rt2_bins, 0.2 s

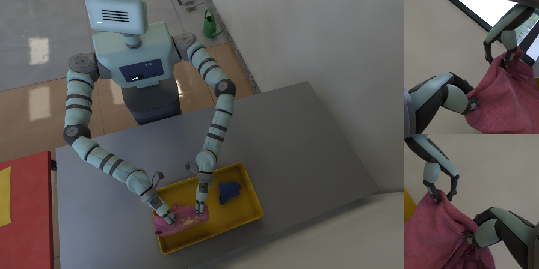R 774 -42 207, 59 24 -77, 71 29 64, 4, tips 15 35 103, 18 52 105, 3 51 105. L 774 65 206, 58 -26 -77, -70 32 -64, 3, tips 14 -36 102, 17 -51 105, 4 -50 104. Base. Camera 782 41 998, -36 16 -92, 32 95 4

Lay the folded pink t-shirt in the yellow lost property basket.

0 139 133 119 128 127 128 255 128 128 128 128 128 128 128 128 128 138 133 119 127 127 128 255 128 128 128 128 128 128 128 128 128 128 128 128
